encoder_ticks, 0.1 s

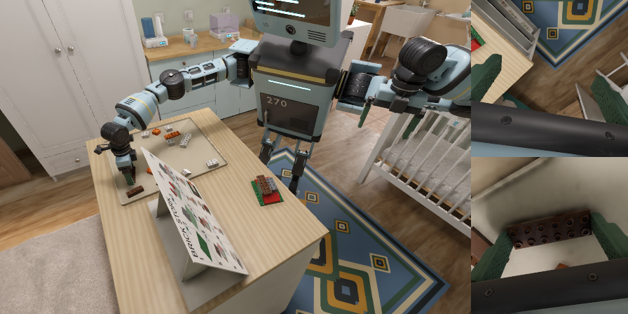R joints 109 40 -106 39 102 -76 -136, 625 -487 862, 0 -1 -100, -72 -70 1, 95. L joints 149 70 -87 120 -59 114 -123, 339 340 1185, 0 0 -100, 0 100 0, 110. Torso joints 434. Base. Camera 1048 201 1583, -67 -32 -67, -45 89 2
3293,2506,838,2496,3213,1189,501,95,3746,2848,1061,3416,1377,3350,650,110,434,0,0,2048

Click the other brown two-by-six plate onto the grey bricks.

3363,2541,793,2585,3227,1172,548,85,3751,2848,1064,3414,1380,3354,652,110,432,0,0,2048
